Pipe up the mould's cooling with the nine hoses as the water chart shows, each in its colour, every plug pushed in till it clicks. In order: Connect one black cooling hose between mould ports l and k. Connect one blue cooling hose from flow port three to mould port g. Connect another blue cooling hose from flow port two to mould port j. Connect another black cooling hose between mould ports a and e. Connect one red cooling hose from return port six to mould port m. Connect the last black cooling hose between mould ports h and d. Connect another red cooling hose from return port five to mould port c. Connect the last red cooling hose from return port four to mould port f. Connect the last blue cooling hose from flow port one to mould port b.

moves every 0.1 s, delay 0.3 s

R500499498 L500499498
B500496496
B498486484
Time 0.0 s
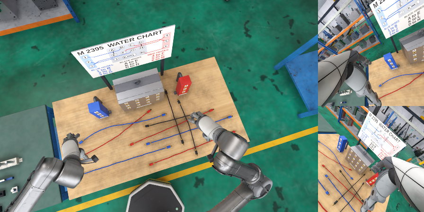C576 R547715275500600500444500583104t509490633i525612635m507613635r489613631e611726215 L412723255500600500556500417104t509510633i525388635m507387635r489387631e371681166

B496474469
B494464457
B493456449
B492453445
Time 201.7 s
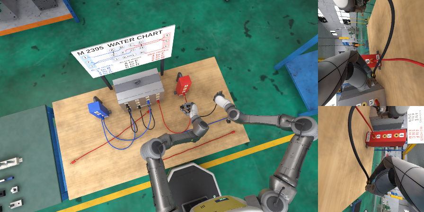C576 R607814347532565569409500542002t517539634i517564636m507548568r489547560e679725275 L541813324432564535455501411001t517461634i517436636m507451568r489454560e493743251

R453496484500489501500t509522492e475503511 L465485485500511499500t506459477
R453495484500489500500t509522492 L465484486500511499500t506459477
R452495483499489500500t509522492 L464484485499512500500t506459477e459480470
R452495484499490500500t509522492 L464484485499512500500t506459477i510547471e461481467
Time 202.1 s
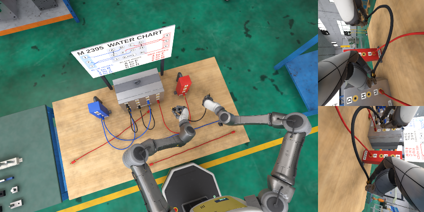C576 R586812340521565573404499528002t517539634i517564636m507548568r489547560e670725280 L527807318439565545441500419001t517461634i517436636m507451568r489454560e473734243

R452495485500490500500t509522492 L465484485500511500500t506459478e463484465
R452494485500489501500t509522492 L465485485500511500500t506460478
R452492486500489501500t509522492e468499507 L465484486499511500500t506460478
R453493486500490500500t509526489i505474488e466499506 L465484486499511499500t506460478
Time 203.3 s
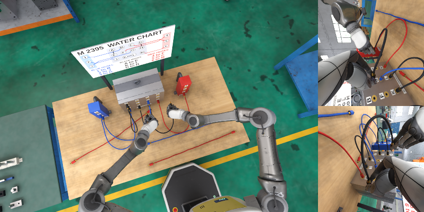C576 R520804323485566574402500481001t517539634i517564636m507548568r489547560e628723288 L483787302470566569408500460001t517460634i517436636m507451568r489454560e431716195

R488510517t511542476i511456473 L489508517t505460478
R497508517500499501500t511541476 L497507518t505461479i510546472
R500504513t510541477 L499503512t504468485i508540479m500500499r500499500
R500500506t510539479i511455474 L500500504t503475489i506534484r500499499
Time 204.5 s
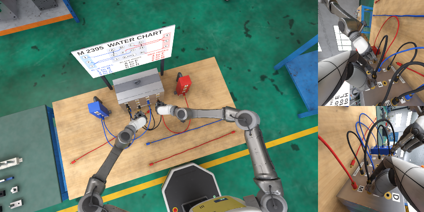C576 R503808330477566571405500470002t517539634i517565636m507549566r489547559e614733288 L470789308478566571404500470002t516463634i526439636m507451567r489453560e428723190

Rt508521492
Rt508521492
Rt508521492 Lt506478492i501524490
Rt508521492 Lt506478492
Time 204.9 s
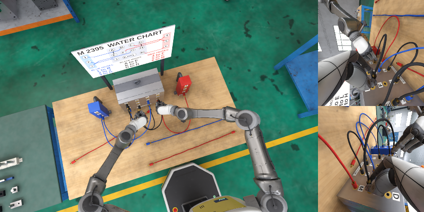C576 R503808330477566572405500470001t517539634i517565636m507548567r489547560e615733288 L471789309478566571404500470002t516463634i521438636m507451568r489453560e429723191

Rt508521492 Lt506478492
Rt508521492 Lt506478492i503524490
Rt508521492 Lt507478492
Rt508521492 Lt507478492
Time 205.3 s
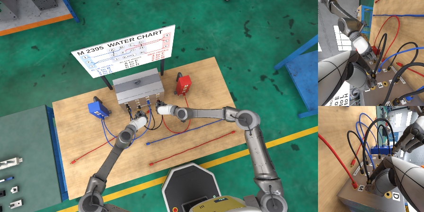C576 R503808330477566572405500470001t517539634i517565636m507548567r489547560e615733288 L471789309478566571404500470003t516463634i518437636m507451568r489453560e429723191

Rt508521492 Lt507478492i497525488
Rt508521492 Lt507478492i496526488
Rt508521492i504476490 Lt508478492i498526488
Rt508521492 Lt509478492i501524490
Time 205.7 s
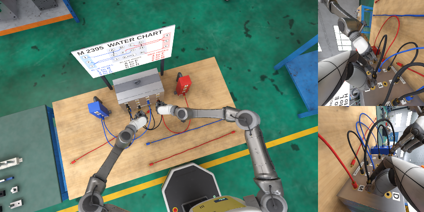C576 R503808330477566572405500470001t517539634i517565636m507548567r489547560e615733288 L471789309478566571404500470002t516462634i526438637m507451568r489453560e429723191

R501500500500501500500t508521492 Lt509477492i503523491
R500500502t508522492 Lt509477492i504522491
R500499503t508522492 Lt509477492
R500499503t508522492 Lt509478492
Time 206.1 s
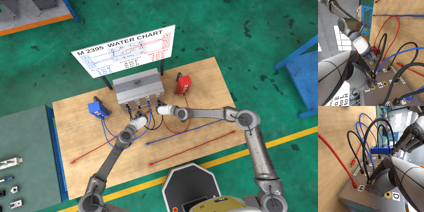C576 R503808330478566572405500470002t517539634i517564636m507548567r489547560e615733288 L471789309478566571404500470003t516463634i517437636m507451568r489453560e429723191

R500499503t508522492 Lt509478492
R500499502t508522492 Lt509478492
R501499501t508522492 Lt509478492
R501499502t508522492 Lt509478492
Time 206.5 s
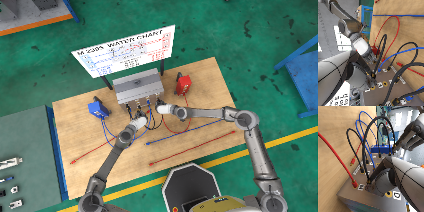C576 R503808332478566572404500471002t517539634i517564636m507548567r489547560e614734287 L471789309478566571404500470003t516463634i517437636m507451568r489453560e429723191

R501499503t508522492 Lt509478492
R502499503t508522492 Lt509478492
R502499504t508526490i505472488 Lt509478492
R502499505t509530487i506468485 Lt509478492
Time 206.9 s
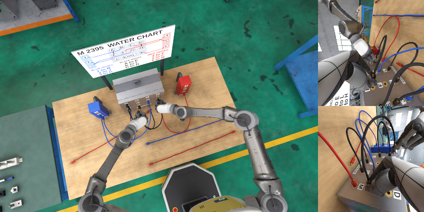C576 R502808333478566572404500471001t517539634i517564636m507548567r489547560e613734287 L471789309478566572404500470003t516463634i517437636m507451568r489453560e429723191

R501499505t509534484i507465482 Lt509478492
R501499504t510538480i509461478 Lt509478492
Rt510542477i510458475 Lt509478492
R502499503t510543476i510456473 Lt509478492
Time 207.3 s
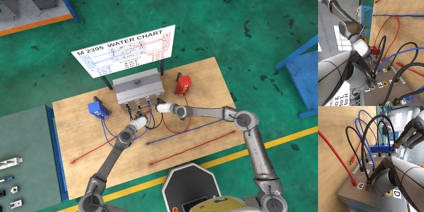C576 R502808334478566571404500471001t517539634i517564636m507548567r489547560e613735287 L471789309478566571404500470003t516463634i517437636m507451568r489453560e429723191

Rt510542476 Lt509478492
Rt510541477 Lt509478492
Lt509478492
Lt509478492
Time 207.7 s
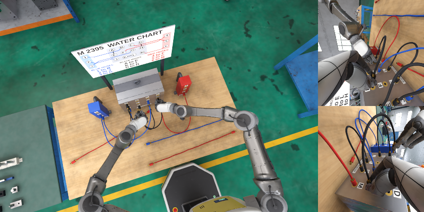C576 R502808334478566571404500471000t517540634i517565636m507548567r489547560e613735287 L471789309478566572404500470003t516463634i517437636m507451568r489453560e429723191

Lt509478492
Lt509478492
R502499503 Lt509478492
R502499504 Lt509478492
R502498506t509540478i511454472 Lt509478492
R501498508 Lt509478492
R500499510 Lt509478492
R500499512501501500500 Lt509478492
R500499513t506542476i510455473 Lt509478492
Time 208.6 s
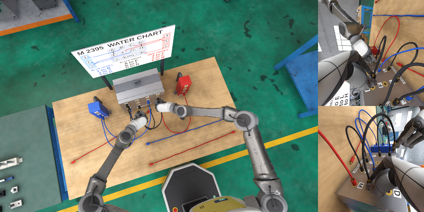C576 R502808334478567571405500470000t517541634i517566636m507548567r489547560e613735287 L471789308478566572404500470003t516463634i517437636m507451568r489453560e429723191

R500499513t506541476 Lt509478492
R500498513t506542476 Lt509478492
R499498514t506541476 Lt509478492i504523490
R501500501500500500500t505541477 Lt509478492
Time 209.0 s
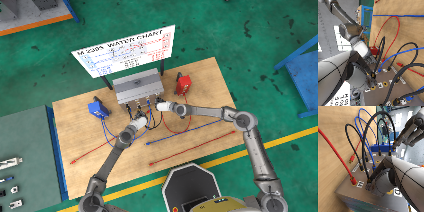C576 R502808336478567571405500470000t517541634i517565636m507549567r489547560e612736287 L471789308478566572404500470003t516463634i517437636m507451568r489453560e429723191

Rt505541477 Lt509478492
Rt505541476 Lt510478492
R501499502t506541477 Lt510478492
Rt506541477 Lt510478492
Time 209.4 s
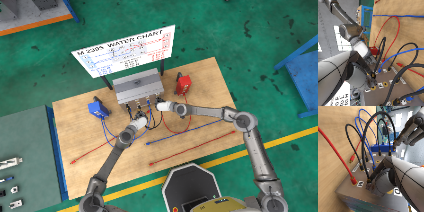C576 R502808336478567571405500470000t517542633i517566636m507548567r489547560e612736287 L471789308478566572404500470003t516463634i517437636m507451568r489453560e429723191

Rt506541477 Lt510478492
Rt506541477 Lt510478492
Rt506541477 Lt510478492
Rt506541477 Lt510478492
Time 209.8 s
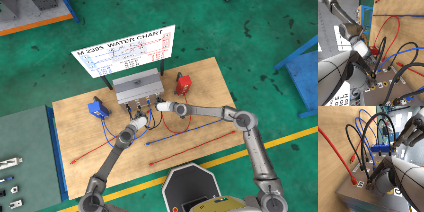C576 R502808336477567571405500470000t517541633i517566636m507548567r489547560e613736287 L471789309478566572404500470003t516463634i517437636m507451568r489453560e429723191

Rt503530485i506466484 Lt510478492
R500500502499500500500t501509497i502489497 Lt510478492
R500500502499499500500t500499500i500501500 Lt510478492i504523491
Lt510478492
Ri499501500 Lt510478492i503524490
Rt500500499i499501500 Lt510478492i500525489
R502496498t500498500i500503500 Lt510478492i502524490
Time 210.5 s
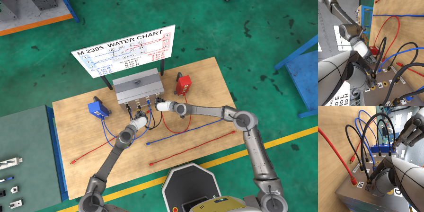C576 R502808336477568570405500469003t517539634i517567636m507548567r489547560e612736287 L471789309478566572404500470002t516463634i520437637m507451568r489453560e429723191

R505487493t499491500i500507500m500500502r500498504 Lt510478492i504523491
R512479488t499491500i500505499m500499508r500497507 L504498499t510478492i501525489
R526477485t499494500i500502499m500499506r500497507 L515499503t511478492
R538479485i500498500m499500507r500499506 L528499507t511478492i504524490
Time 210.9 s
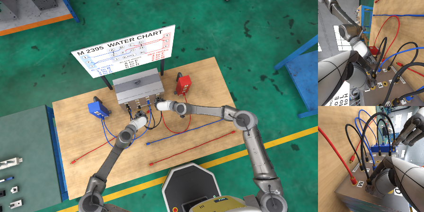C576 R502807336477568570405500469006t516537634i517570636m507548567r489547560e613735287 L471789309478566571404500470002t516462634i522437637m507451568r489453560e429723191

R545481488m499500506r500499504 L540499512t511478492
R547484490r500500503 L547499514t511478492i505523491
R547487492 L549500515t511475491i505525490
R547488493m500500502r500500501 L547500515t511471488i504531485
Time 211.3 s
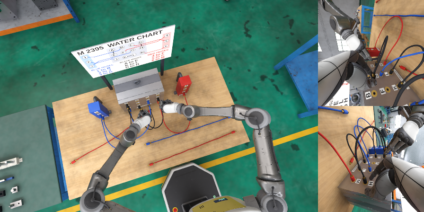C576 R514798330477567570405500469015t515530634i517573635m507547576r489544569e624725288 L479789311478566571404500470003t516463634i517437636m507451568r489453560e430722195

R548489494 L541502518t512468485i501537479
R548489495 L532504522t512464482
R544490496 L515505523t513460479i510540477
R538492496499500499500 L500505522t513456475i511544473
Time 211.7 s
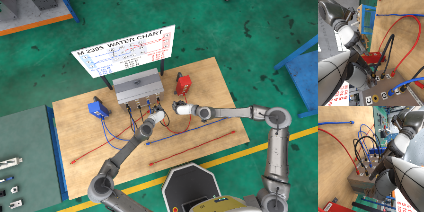C576 R534792327477567570405500469014t515529634i517572636m507547580r489543571e643718287 L499790319478567571404500470002t516462634i517437636m507451568r489453560e438720210

R527494497 L494503516t513457476
R517496498 L495500509t512458476
R508498498 L498499503t512459477i511545472
L500499500t512462480i510543475
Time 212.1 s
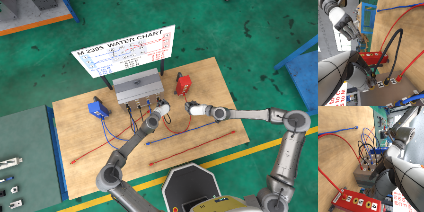C576 R552789325477568570405500469014t515529634i517572636m507547580r489543571e662715282 L504793329478567571404500470001t517461634i517436636m507451568r489453560e445723220

Lt511466483i509539479
Lt511473489i507532485m500500498r500500499
Lt510481493i505525490
Lt510480493m500500499
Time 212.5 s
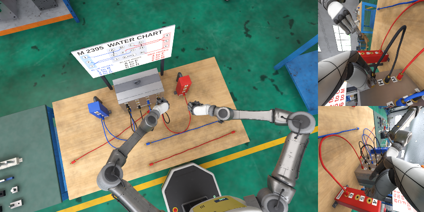C576 R555788325477568569405500469014t515529634i517572636m507547580r489543571e666714280 L503793331478567571404500471001t517461634i517436636m507451568r489453560e446724221

R499499499 L500499498t510479492m500500501
R499499498 L499499498t510479492r500500501
Lt510479492i504524490
Lt510479492
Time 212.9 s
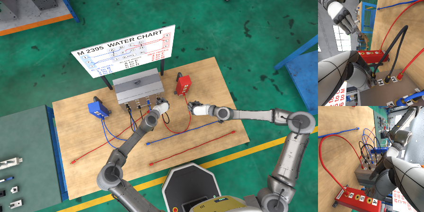C576 R555788325477568569405500469014t515529634i517572636m507547580r489543571e666713280 L503793331478566571404500471002t516462634i517437636m507451566r489453559e446724221

Lt510479492i500526488
R500499499 Lt510479492i490526487
Lt510480492i493527487
Lt511478492i502524490
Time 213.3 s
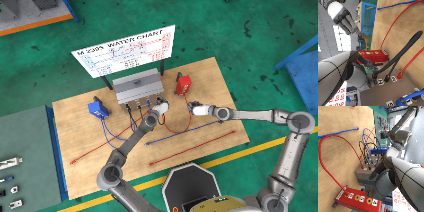C576 R555788325477568569405500469014t515529634i517572636m507547580r489543571e665713280 L503793331478566571404500471000t517461634i533440636m507451567r489453560e446724221

Lt511476492i503522491
Lt511476492i504521492
Lt511477492i501524490
Lt511478492i496526488
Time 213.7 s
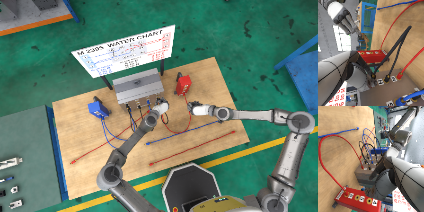C576 R555788325477568569405500469014t515529634i517572636m507547580r489543571e665713280 L503793331478566571404500470003t516464634i517438636m507451567r489453560e446724221

Lt511478492i501525489
L499498499t511478491i503524490
L498497501t511478492i504523491
L497497502t511478492i502525490
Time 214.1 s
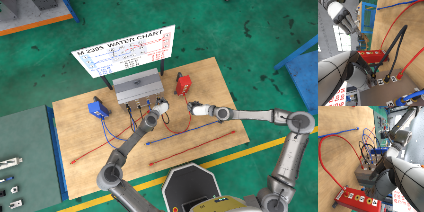C576 R555788325477568569405500469014t515529634i517572636m507547580r489543571e665713280 L503793331478566571404500471003t516463634i517437636m507451567r489453560e446724221

L496497503501500501500t511479492i499526488
L497497503t511479492i505524491
L498498503t511478492
L499499502t511478492i503524490
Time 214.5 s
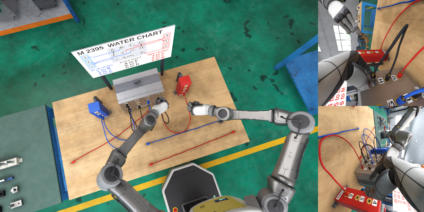C576 R555788325477568569405500469014t515529634i517572636m507547580r489543571e665713280 L502792331478566572404500471002t516462634i517437637m507451567r489453560e446724221

L500499502t511478492i496526488
L500498502t511478492i499526488
L498498504t511473489i505527488
L498499505t511468486i506531485
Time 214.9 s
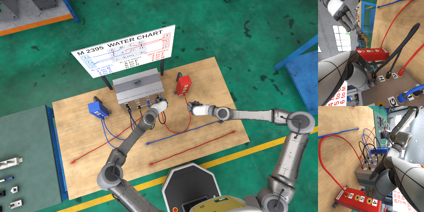C576 R555788325477568569405500469014t515529634i517572636m507547580r489543571e665713280 L501792333478566572404500471002t516462634i518437637m507451567r489453560e446724221

L498498506t512464483i507535482
L500500500500500500500t512459478i508540476
L498500500t512457477i509542475
L498500501t512457477i510541475
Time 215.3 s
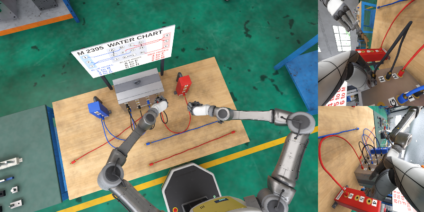C576 R555788324477568569405500469014t515529634i517572636m507547580r489543571e665713280 L501792333478566572404500471002t516463634i518438636m507451567r489453560e447724222

Lt512458477i510542475
Lt512459478
L499499501t512459478
Lt512457476i511544473
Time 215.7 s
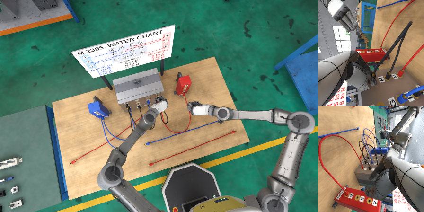C576 R555788325477568569405500469014t515529634i517572636m507547580r489543571e665714280 L501792333478566572404500471002t517462634i517437636m507451567r489453560e447724222

L498500502t512457476
L498502504t512457476
L498502505t512458476
L499501506t512459477i511546472
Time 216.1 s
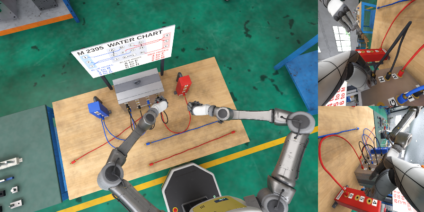C576 R555788325477568569405500469014t515529634i517572636m507547580r489543571e665713280 L501792333478566572404500471001t517461634i517437636m507451567r489453560e447724222

L499500507t511460478
L498500507t511461478
L500500500t505460477i510547471
Lt505460477
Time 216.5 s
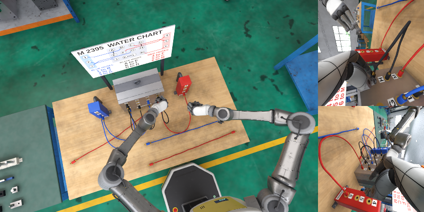C576 R555788324477568569405500469014t515529634i517572636m507547580r489543571e665714280 L501793333478566572404500471000t517459633i517435636m507451567r489453560e447725222

Lt505460477
Lt505460478i510548471
Lt505461478
Lt505461478
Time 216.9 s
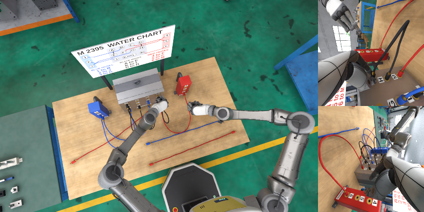C576 R555788325477568569405500469014t515529634i517572636m507547580r489543571e665714280 L502793334478566572404500471000t517458633i517434636m507451567r489453560e447725222

Lt505461478
L500499499t505461478
L499498500t505461478
L497498502t505461478
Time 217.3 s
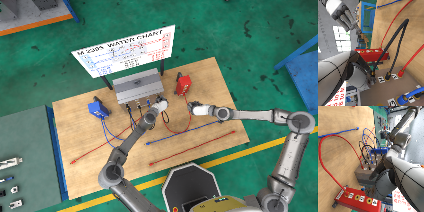C576 R555788325477568569405500469014t515529634i517572636m507547580r489543571e665713280 L502793334478566572404500471000t517458633i517434636m507451567r489453560e447725223

L496498504t505461479
L496499505t505462479
L496499506t505462479
L496499507t505463479i510550470
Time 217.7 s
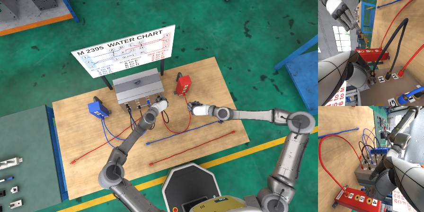C576 R555788325477568569405500469014t515529634i517572636m507547580r489543571e665713280 L502793334478566572404500471000t517458633i517433637m507451567r489453560e447725223

L495499509t505463479
L494499511t505462478i510549471
L494499512t505462478
L499500499t505462478
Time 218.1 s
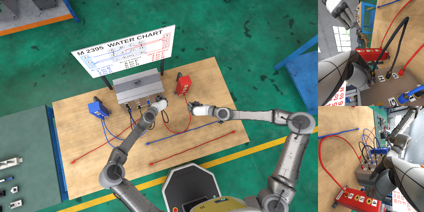C576 R555788324477568569405500469014t515529634i517572636m507547580r489543571e665714280 L501793335479567572404500472000t517457633i517433637m507451567r489453560e448725223

L500500498501499500500t505462478
Lt505462478
Lt505461478i510549472
Lt505462478
